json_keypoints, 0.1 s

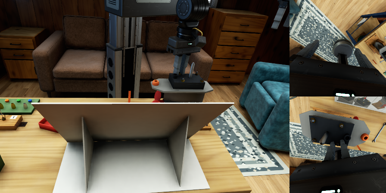R 497 -160 210, 0 0 -100, -13 -99 0, 17. L 608 281 368, 0 0 -100, 0 -100 0, 110. Base. Camera 899 -651 484, -64 55 -54, 60 79 8
{"right": {"points": [498.0, -160.0, 330.3, 499.8, -141.8, 210.2, 495.1, -178.9, 210.3]}, "left": {"points": [608.0, 280.6, 488.3, 607.9, 215.6, 368.3, 607.9, 345.6, 368.3]}, "base": [0.0, 0.0, 0.000]}

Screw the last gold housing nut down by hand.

{"right": {"points": [498.0, -159.7, 331.2, 490.0, -143.3, 211.2, 505.3, -177.3, 211.3]}, "left": {"points": [608.0, 280.5, 488.5, 608.0, 215.4, 368.5, 608.0, 345.4, 368.5]}, "base": [0.2, 0.0, 0.000]}
